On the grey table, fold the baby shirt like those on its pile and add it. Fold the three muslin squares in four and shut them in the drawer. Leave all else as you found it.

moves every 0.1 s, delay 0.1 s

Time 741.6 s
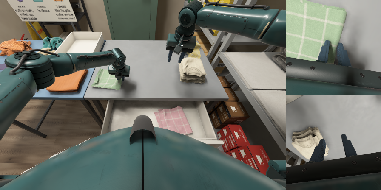C553 R539591372500598521401496516040e591531307 L464632382488594531599514494020e426554310 E500553

hold
L498503500500499501494
hold
L499503500500500500500
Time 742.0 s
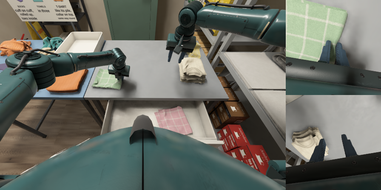C553 R539591372500598521401496516040e591531307 L464632382488594531599515495015e426554310 E500553

hold
L499503500500500500495
hold
hold
hold
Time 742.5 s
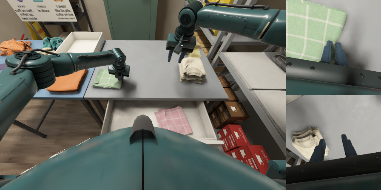C553 R539591372500598521401496516040e591531307 L464632382488594531599515495011e426554310 E500553

L499504499499500500496
hold
hold
hold
L499503500500500500495
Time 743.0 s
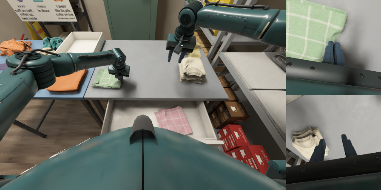C553 R539591372500598521401496516040e591531307 L464632382488594531599514495005e426554310 E500553

hold
hold
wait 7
L498500499
L498496499
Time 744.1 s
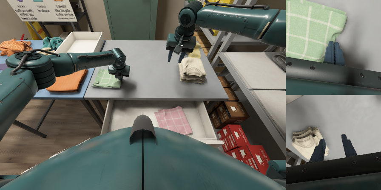C553 R539591372500598521401496516040e591531307 L464632382488594531599515495002e426554310 E500553

L498491500
L498487501
L498486501
L498485500
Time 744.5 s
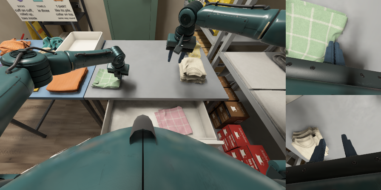C553 R539591372500598521401496516040e591531307 L463628382488594531599515495002e424552310 E500553

L498481499500500499500
L498476499500499498500e491485500
L497473499500499497500e489483499
L497471499500499496500
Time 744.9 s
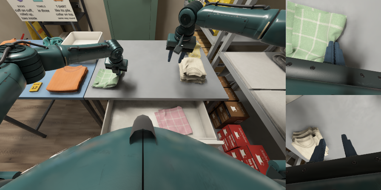C553 R539591372500598521401496516040e591531307 L462618382490594531599512496002e420546310 E500553

L497475498500499495500
L498480499500499496500
L498488500
hold
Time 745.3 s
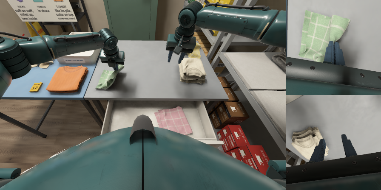C553 R539592372500598521401496516040e591531307 L461609381494595531600507497002e415543309 E500553

L500500500
hold
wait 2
L500490499499499499500
L501480498499499498500
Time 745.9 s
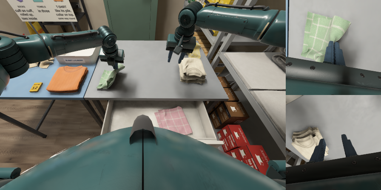C553 R539592372500598521401496516040e591531307 L461609381494595531600507497002e415542309 E500553

L501471497499498497500
L501467496498498497500
L500466496498498497500
L501468495498498497500e496484498
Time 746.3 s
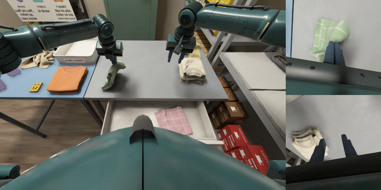C553 R539592372500598521401496516040e591531307 L461594379498596529600502500002e412537308 E500553

L501473495e496485497
L501480494499499499500e496490497
L502488490e495493497
L503492486
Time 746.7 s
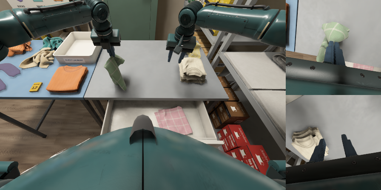C553 R539591372500598521401496516040e591531306 L462585377500596528600500501002e411531306 E500553

L504495479
L506495474
L507495469
L507496466
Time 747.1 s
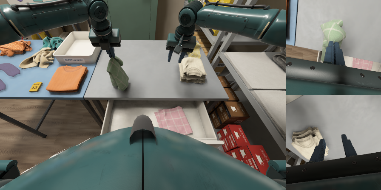C553 R539591372499598521401496516040e591531306 L464582366499596528600500501002e406529304 E500553

L507497464
L507498463
L506498464e490495493
L506499465e492495494
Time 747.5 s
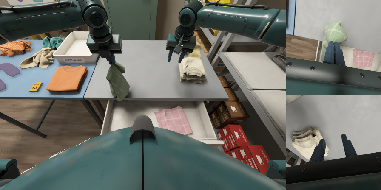C553 R539591372499598521401496516040e591531306 L467581352499596528600500501002e401528301 E500553

L506502464e491497494
L505504462e493499495
L504507461e495500496
L504510462
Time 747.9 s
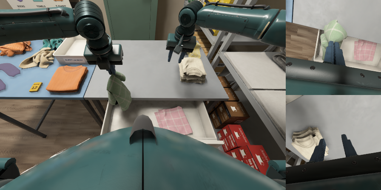C553 R539591372499598521401496516040e591531307 L469582336500596528600500501002e398527298 E500553

L504512469
L503514477
L502516486
L501519492
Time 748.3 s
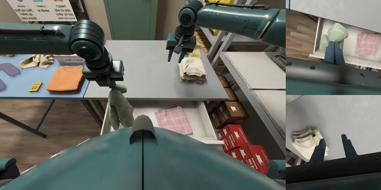C553 R539591372500598521401496516040e591531307 L471588324499596528600500501002e397530298 E500553

L501523496
L500526497
L500528497
L500529497
